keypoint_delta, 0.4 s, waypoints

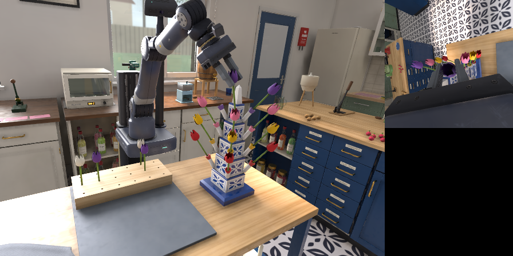R 131 85 694, 62 77 -11, -66 45 -60, 29. Base. Camera 553, 2 34 94, 100 -5 0

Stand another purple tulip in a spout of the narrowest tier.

R522525490485513522491510528 B500500500
